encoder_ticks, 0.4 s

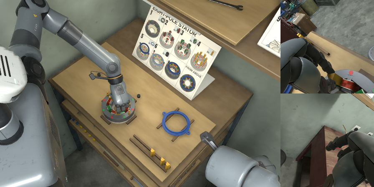R joints 62 84 -34 104 -100 82 -145, 554 -243 494, 0 0 -100, 100 0 0, 71, tips 17 -13 122, 29 105 124, 6 44 75, -13 40 67. L joints 29 93 -68 119 121 -35 -79, 359 296 94, -2 -1 -100, -11 99 -1, 0, tips 16 -34 123, 24 -56 125, 6 -45 64, -14 -43 57. Torso joints 863. Base. Camera 241 -393 1200, 17 55 -82, 95 -31 -1
2755,3009,1662,3232,914,2977,399,71,17,-13,122,29,105,124,6,44,75,-13,40,67,2383,3103,1280,3403,3420,1646,1153,0,16,-34,123,24,-56,125,6,-45,64,-14,-43,57,863,0,0,2048

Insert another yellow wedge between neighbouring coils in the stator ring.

2755,3009,1662,3232,914,2977,399,71,17,-13,122,29,105,123,6,44,75,-13,40,68,2372,3077,1274,3380,3407,1654,1145,0,20,-47,119,23,-42,119,6,-45,64,-13,-43,57,863,0,0,2048
